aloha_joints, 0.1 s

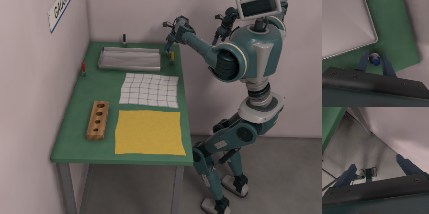R joints 117 78 -118 135 -100 77 -123, 368 -293 107, 26 0 -96, 0 -100 0, 110. L joints 93 -15 -111 44 83 -68 73, 608 -92 64, 42 6 -91, 16 -99 0, 34. Torso joints 347. Base. Camera -513 1448 1037, 48 -64 -60, -78 -62 5
[1.628, -0.262, -1.930, 0.776, 1.457, -1.195, 1.277, 0.31, 2.046, 1.362, -2.057, 2.355, -1.740, 1.337, -2.140, 1.00, 0.347, 0.000, 0.000, 0.000]

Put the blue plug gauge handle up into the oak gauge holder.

[1.628, -0.261, -1.930, 0.777, 1.457, -1.195, 1.278, 0.00, 2.045, 1.362, -2.057, 2.355, -1.741, 1.337, -2.140, 1.00, 0.347, 0.000, 0.000, 0.000]
